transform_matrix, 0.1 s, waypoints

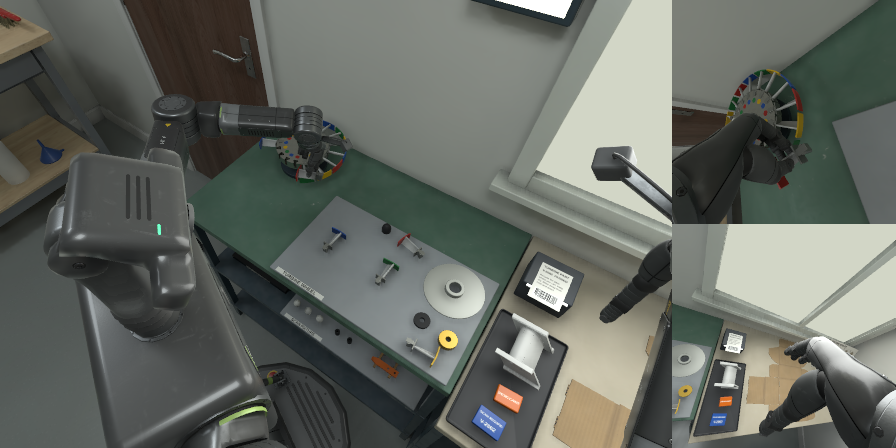R 502 -286 541, 0 0 -100, 100 0 0, 96, tips 15 -12 123, 21 106 124, 4 106 125, -13 107 122, -28 104 102. L 422 444 125, -33 -4 -94, -68 -68 26, 1, tips 15 -38 124, 23 -54 126, 6 -55 125, -10 -42 56, -22 -42 51. Base. Camera 101 -289 943, 29 52 -80, 87 -50 -1
right matrix: 0.000 1.000 0.001 0.502 1.000 0.000 -0.001 -0.286 -0.001 0.001 -1.000 0.541; gripper: 0.096; thumb: 0.015 -0.012 0.123; index: 0.021 0.106 0.124; middle: 0.004 0.106 0.125; ring: -0.013 0.107 0.122; little: -0.028 0.104 0.102
left matrix: 0.655 -0.682 -0.326 0.422 -0.730 -0.683 -0.039 0.444 -0.196 0.263 -0.945 0.125; gripper: 0.001; thumb: 0.015 -0.038 0.124; index: 0.023 -0.054 0.126; middle: 0.006 -0.055 0.125; ring: -0.010 -0.042 0.056; little: -0.022 -0.042 0.051
base: 0.000 0.000 0.000

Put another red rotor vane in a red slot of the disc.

right matrix: 0.000 1.000 -0.002 0.501 1.000 0.000 0.001 -0.286 0.001 -0.002 -1.000 0.541
left matrix: 0.971 -0.056 -0.230 0.411 -0.114 -0.963 -0.245 0.485 -0.208 0.264 -0.942 0.125; gripper: 0.000; thumb: 0.017 -0.054 0.119; index: 0.022 -0.045 0.123; middle: 0.005 -0.048 0.122; ring: -0.010 -0.043 0.056; little: -0.021 -0.042 0.051
